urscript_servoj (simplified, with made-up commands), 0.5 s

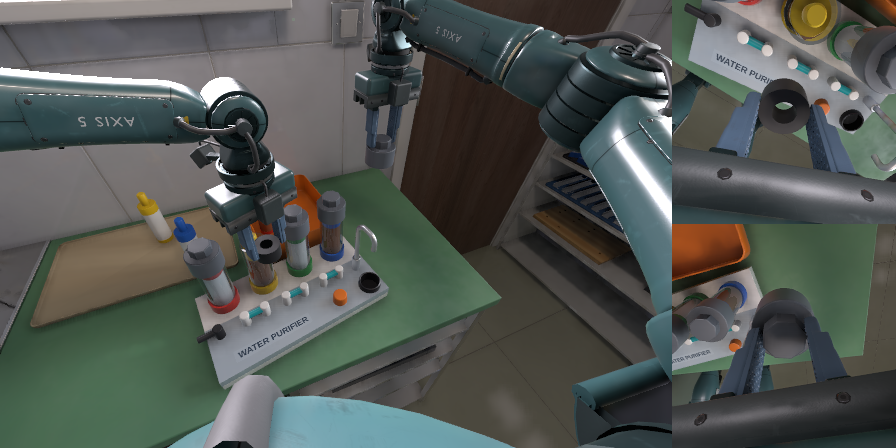R joints 100 28 -89 54 -86 100 -166, 602 -240 1100, 0 1 -100, 22 -97 -1, 36. L joints 109 15 -107 94 -73 77 106, 439 10 1028, 1 -1 -100, 52 -85 1, 42. Torso joints 427. Base. Camera 109 -21 1360, 71 -18 -68, -25 -97 0
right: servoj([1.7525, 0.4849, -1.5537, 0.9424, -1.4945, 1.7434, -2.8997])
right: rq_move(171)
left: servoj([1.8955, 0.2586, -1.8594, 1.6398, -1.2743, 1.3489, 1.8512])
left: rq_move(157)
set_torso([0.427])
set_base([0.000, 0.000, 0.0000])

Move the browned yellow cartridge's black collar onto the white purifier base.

right: servoj([1.7527, 0.4863, -1.5535, 0.9448, -1.4944, 1.7432, -2.8987])
right: rq_move(194)
left: servoj([1.7502, 0.1804, -2.0005, 1.7199, -1.4486, 1.1523, 2.2645])
left: rq_move(171)
set_base([0.000, 0.000, 0.0001])
